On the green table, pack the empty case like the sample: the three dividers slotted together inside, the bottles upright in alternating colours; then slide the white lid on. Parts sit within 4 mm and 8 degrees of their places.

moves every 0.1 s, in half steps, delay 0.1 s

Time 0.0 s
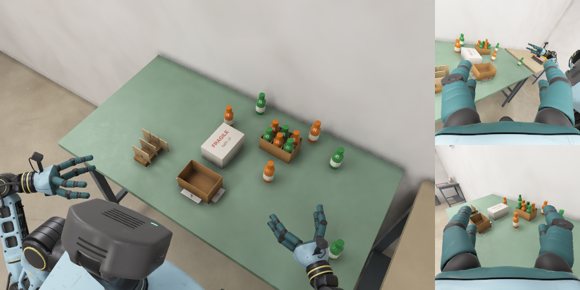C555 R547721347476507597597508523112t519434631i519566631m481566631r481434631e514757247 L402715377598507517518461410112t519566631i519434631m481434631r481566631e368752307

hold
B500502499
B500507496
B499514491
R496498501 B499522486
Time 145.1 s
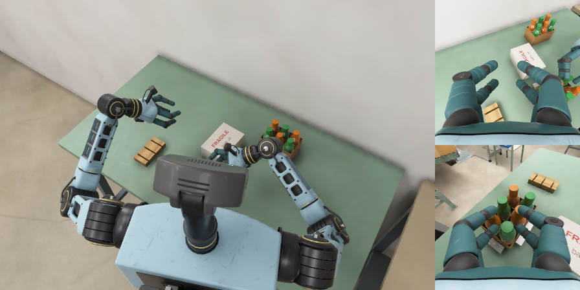C555 R489756407415553497497500600031t519476631i519524631m481523631r481476631e573746344 L457730448570560540550499413030t519523631i519477631m481476631r481524631e392738367

R510458499500506500500e504496505 L592546476486476517500e538516520
R524452498500520497500 L606554474484472518500e556518529
R552458500499532496500 L615558472484472521500e571520535
R586464506499540496500 L615560472485472520500e579518535
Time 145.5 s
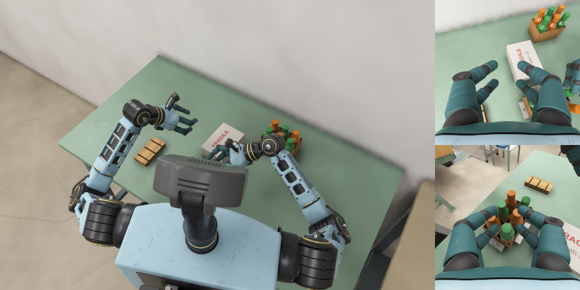C555 R492749407416554505507500600031t519476631i519524631m481523631r481476631e576745343 L473740445556570543563497422031t519523631i519477631m481476631r481524631e400741371

R614474509499540498500 L612562472485472520500e585518530
R630482512499534498500 L600566473484472518500e587516526
R634490513500532497500 L581564479486474517500e579512520
R631494513499532496500 L552556485487476516500e559504518
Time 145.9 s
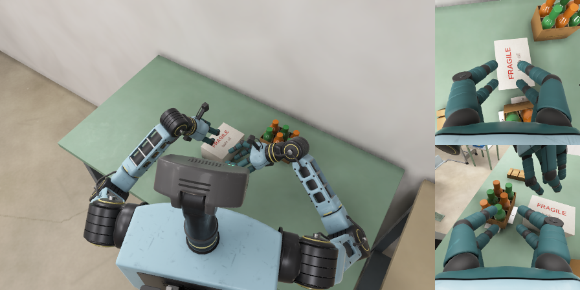C555 R513745410420556523528501596031t519476631i519524631m481523631r481476631e588743333 L490751441541580544575498434031t519523631i519477631m481476631r481524631e414744376

R614496512499530496500 L529540491490482513500e533496517
R589498509499526496500 L510524494e509490514
R558498507500518497500 Le496490511
hold
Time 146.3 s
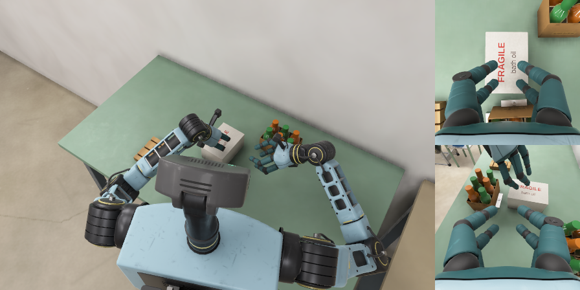C555 R530745412426557535543500590031t519476631i519524631m481523631r481476631e594740325 L494757440532584543580500440031t519523631i519477631m481476631r481524631e418743378

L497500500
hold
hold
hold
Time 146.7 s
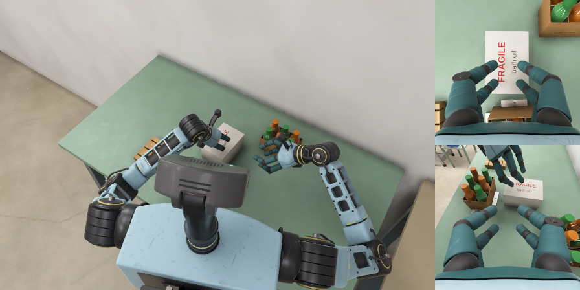C555 R531745413427557536544500590031t519476631i519524631m481523631r481476631e595740325 L494757440533584543580500440031t519523631i519477631m481476631r481524631e417743379

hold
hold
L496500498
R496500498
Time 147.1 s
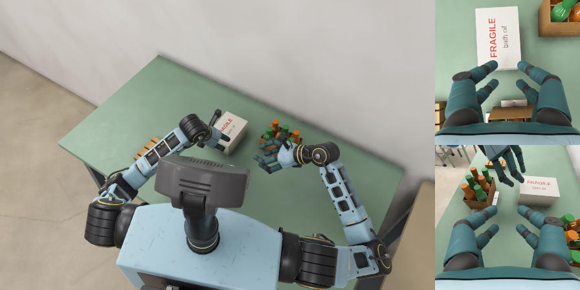C555 R531745413427557536544500590031t519476631i519524631m481523631r481476631e595740325 L494757440533584543580500440031t519523631i519477631m481476631r481524631e417743379

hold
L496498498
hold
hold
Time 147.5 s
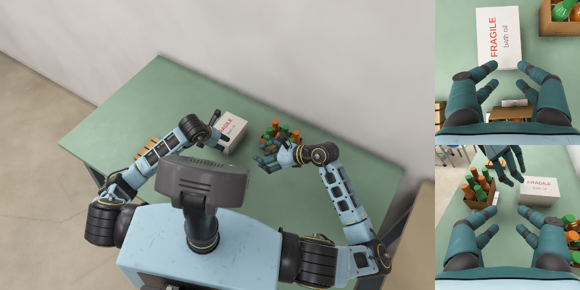C555 R531745413427557536544500590031t519476631i519524631m481523631r481476631e595740325 L493757440533584543580500440031t519523631i519477631m481476631r481524631e417743378

hold
L502494512503498497500
L506490526508496494500
L513486547515494490500
L516490557521492485500
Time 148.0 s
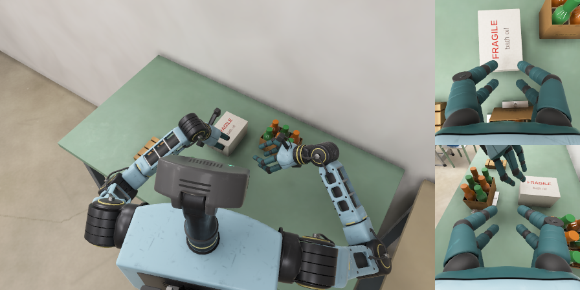C555 R531745413427557536544500590031t519476631i519524631m481523631r481476631e595740325 L494756443534582546581500441031t519523631i519477631m481476631r481524631e417742379

L514502551523492484500
L508516535523492484500
L503518516517494489500
hold
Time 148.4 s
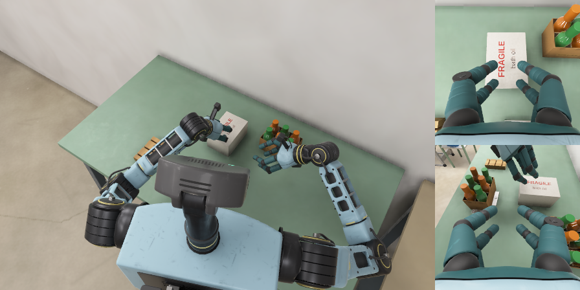C555 R531745413427557536544500590031t519476631i519524631m481523631r481476631e595740325 L497757451538573557583500445031t519523631i519477631m481476631r481524631e417744377

hold
L499502498
hold
hold
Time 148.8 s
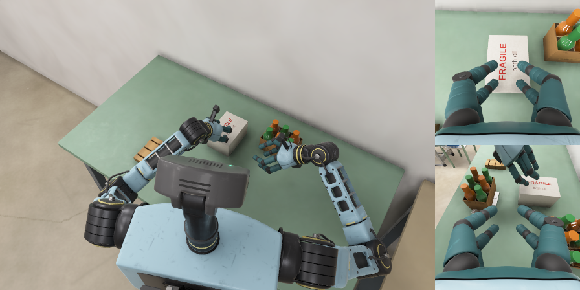C555 R531745413427557536544500590031t519476631i519524631m481523631r481476631e595740325 L497758452539571559584500445031t519523631i519477631m481476631r481524631e417744377

hold
Lt500501500i500499500
Lt500511502i500489502m500489502r500511502
Lt500532502i500464501m500465501r500535501
Lt500552493i500443490m500443490r500554492
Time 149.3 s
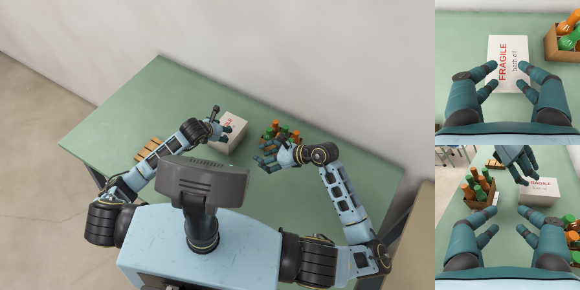C555 R531745413427557536544500590031t519476631i519524631m481523631r481476631e595740325 L497758452539571559584500445043t519530632i519471633m481471633r481529632e417744377

Lt500552484i500443481m500443481r500555483
Lt500537482i500461481m500461481r500541480
Lt500521486i500479486m500479486r500523485
hold
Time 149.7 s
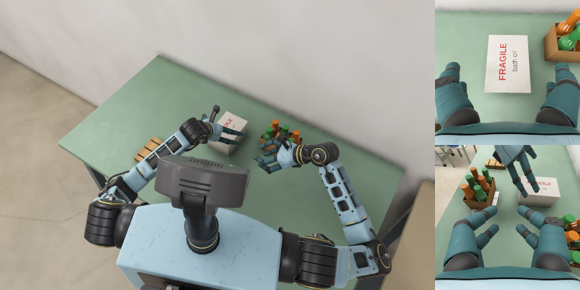C555 R531745413427557536544500590031t519476631i519524631m481523631r481476631e595740325 L497758452539571559584500445112t519589618i519412618m481411618r481588618e417744377

hold
L500514497t500494505i500505504m500506504r500495504
L502532499t500486509i500513508m500513508r500487508
L502552499
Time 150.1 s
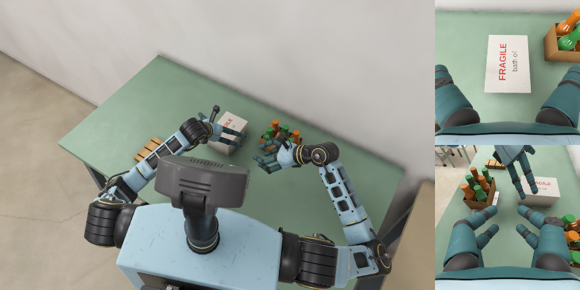C555 R531745413427557536544500590031t519476631i519524631m481523631r481476631e595740325 L497759452539571559584500445112t519591616i519409616m481409616r481591616e417745376

L499562498t500491505i500511506m500511506r500489506e502518477
L497562497t500501499i500502501m500502501r500498501
L497552497t500494503i500510505m500511506r500490505
L497534497t500497502i500503502m500503502r500497502
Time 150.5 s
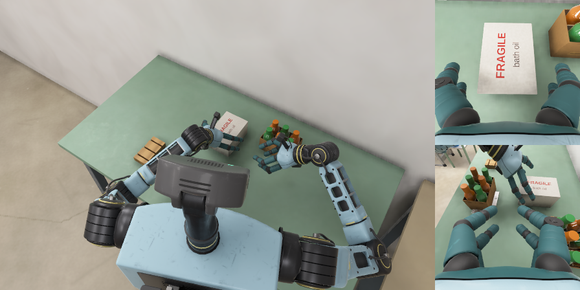C555 R531745413427557536544500590031t519476631i519524631m481523631r481476631e595740325 L497770452538571559584500445112t519581622i519420622m481420622r481580622e417747373

L500518497t500492504i500509504m500509504r500491504
Lt500498501i500502501m500502501r500498501
Lt500495502i500508504m500509504r500492504
Lt500501500i500498500m500498500r500502500
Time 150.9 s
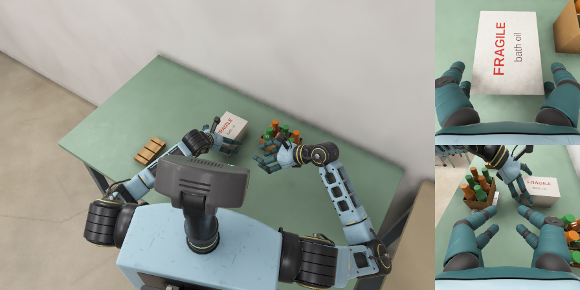C555 R531745413427557536544500590031t519476631i519524631m481523631r481476631e595740325 L497773452539571559584500445112t519575625i519427626m481427626r481573626e417748372

Lt500503499i500495498m500495498r500505498
hold
Lr500503498
Lt500489506i500511506m500511506r500489506
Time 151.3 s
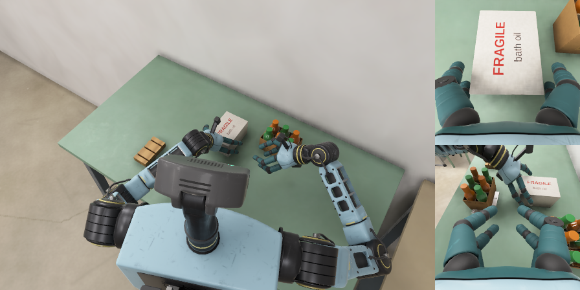C555 R531745413427557536544500590031t519476631i519524631m481523631r481476631e595740325 L497773452539571559584500445112t519577625i519424625m481424625r481576625e417748372

Lt500488506
Lt500488505i500511505m500511505r500489505
Lt500491502i500510502m500510502r500490502
Lt500493501
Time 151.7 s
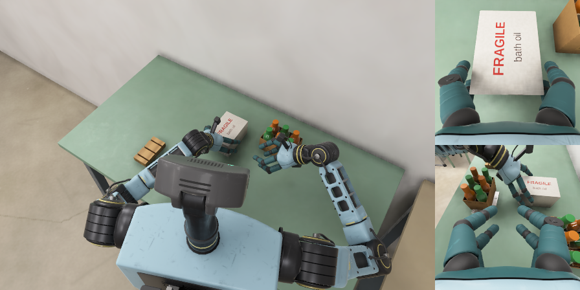C555 R531745413427557536544500590031t519476631i519524631m481523631r481476631e595740325 L497773452539571559584500445112t519564631i519435631m481435631r481565630e417748372

Lt500495500i500506500m500505500r500494500
Lt500497501i500505502m500506502r500494502
Lt500491503i500515504m500516504r500484504
L499488498t500487503i500520504m500521504r500479504
